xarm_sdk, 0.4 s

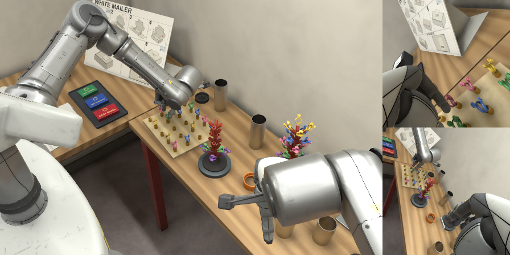R 388 -197 389, 0 0 -100, 71 70 0, 104, tips 9 -10 133, 25 112 135, 7 113 135, -11 113 131. L 600 423 70, -19 5 -98, -7 -100 -4, 15, tips 15 -29 134, 17 -72 136, 6 -47 80, -11 -44 71. Base. Camera 69 -405 960, 43 56 -71, 77 -64 -3
right.set_servo_cartesian([387.5, -196.5, 388.8, -179.9, 0.1, 134.4])
right.set_gripper_position(850)
right.move_thumb(8.8, -10.0, 133.1)
right.move_index(24.9, 112.3, 134.9)
right.move_middle(6.5, 112.7, 135.3)
right.move_ring(-11.4, 113.1, 131.3)
left.set_servo_cartesian([600.1, 422.7, 69.7, -177.9, 11.3, -3.4])
left.set_gripper_position(121)
left.move_thumb(14.9, -28.8, 134.4)
left.move_index(17.0, -72.4, 136.0)
left.move_middle(6.3, -47.1, 80.5)
left.move_ring(-10.6, -43.6, 71.4)
base.move(0.0, 0.0, 0.0)

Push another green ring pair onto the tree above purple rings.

right.set_servo_cartesian([387.9, -196.5, 388.7, -179.9, 0.1, 134.4])
right.move_thumb(8.8, -9.9, 133.1)
right.move_index(24.9, 112.2, 134.9)
right.move_ring(-11.4, 113.0, 131.4)
left.set_servo_cartesian([599.6, 422.7, 47.8, -177.7, 10.9, -2.9])
left.set_gripper_position(120)
left.move_thumb(15.4, -28.5, 134.5)
left.move_index(16.8, -71.7, 135.8)
left.move_middle(6.2, -47.2, 80.7)
left.move_ring(-10.6, -43.6, 71.5)
